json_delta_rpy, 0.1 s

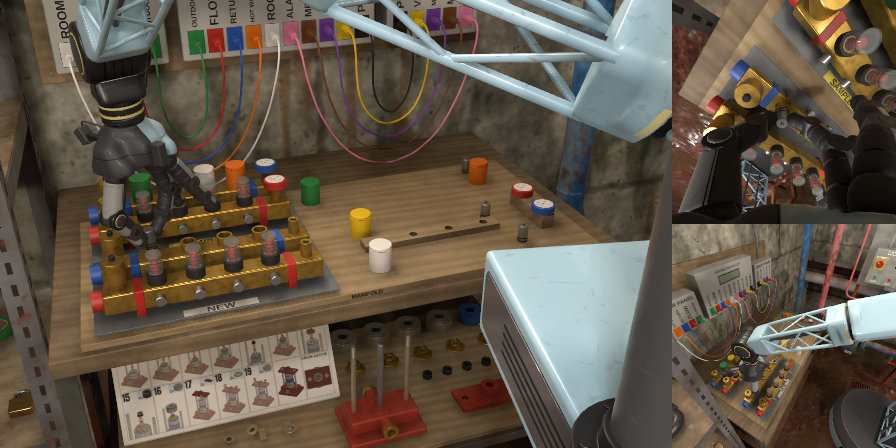R 645 603 111, 5 -4 -100, 79 -61 6, 12, tips 0 -21 176, 30 95 176, 0 14 178, -30 106 172. Camera -328 396 630, 88 -7 -48, -9 -100 -2

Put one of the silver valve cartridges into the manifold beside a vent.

{"arm": {"position": {"x": 0.2, "y": 0.2, "z": -1.4}, "grip": 0.00}}
